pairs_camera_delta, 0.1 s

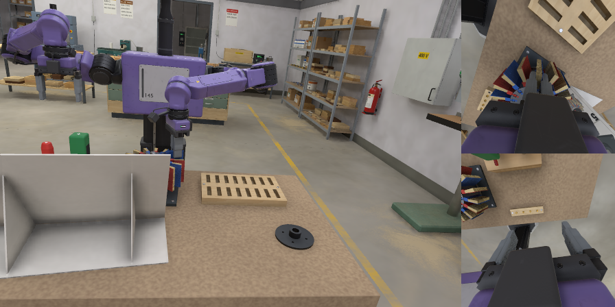R -543 -182 950, -10 93 35, -98 -3 -21, 94. L -183 -3 1005, -10 93 36, 50 36 -79, 11. Base. Camera 515, 10 -93 -36

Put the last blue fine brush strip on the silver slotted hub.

R: position x=+0 y=+0 z=+0 | L: position x=-2 y=+17 z=+6 rotation rx=-0.1 ry=-0.1 rz=+0.0 grip=-11 | base forward=+0 left=+0 turn_left=+0.0
